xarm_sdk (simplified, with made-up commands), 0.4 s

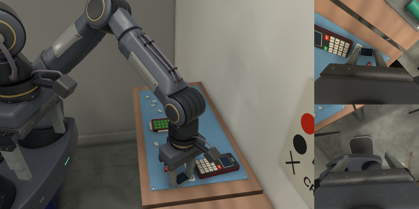R 285 -120 218, 0 0 -100, 0 -100 0, 110. L 538 17 17, 0 0 -100, -71 -70 0, 47. Base. Camera 559 -406 533, -15 81 -56, 99 17 -3
right.set_servo_cartesian([285.0, -120.3, 217.9, 180.0, 0.1, 0.0])
right.set_gripper_position(850)
left.set_servo_cartesian([538.2, 17.0, 16.9, 179.7, -0.1, -45.6])
left.set_gripper_position(364)
base.move(0.0, 0.0, 0.0)

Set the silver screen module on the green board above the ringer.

right.set_servo_cartesian([284.7, -120.2, 217.9, 179.9, 0.1, 0.0])
left.set_servo_cartesian([537.6, 16.6, 14.0, 179.7, 0.0, -46.1])
left.set_gripper_position(248)
base.move(-0.2, 0.0, 0.0)
